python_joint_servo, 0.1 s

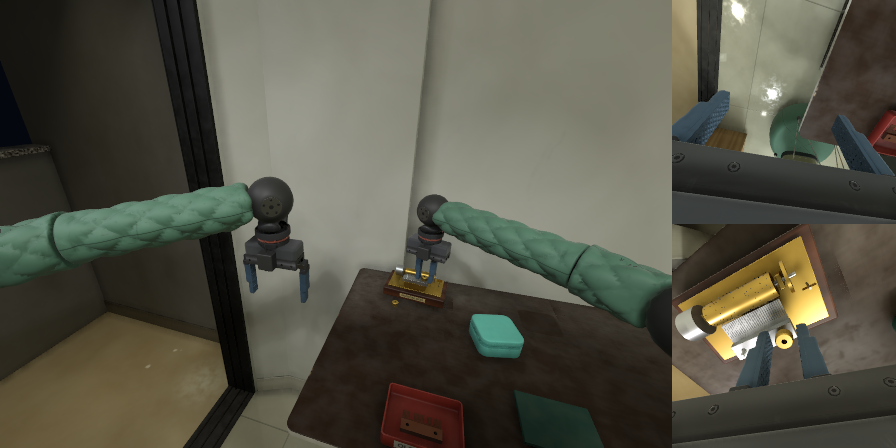R joints 85 17 -85 67 84 -91 70, 958 -10 831, 0 0 -100, -35 -94 0, 27. L joints 89 63 -81 122 93 -97 59, 644 302 934, 0 0 -100, 0 -100 0, 110. Torso joints 535. Camera 153 29 1330, 88 26 -40, 28 -96 0
right.servo_j([1.481, 0.305, -1.481, 1.176, 1.462, -1.586, 1.226])
right.gripper.move(0.027)
left.servo_j([1.551, 1.097, -1.409, 2.133, 1.631, -1.695, 1.038])
left.gripper.move(0.110)
torso.move(0.535)

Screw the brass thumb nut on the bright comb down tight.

right.servo_j([1.482, 0.304, -1.483, 1.173, 1.464, -1.586, 0.744])
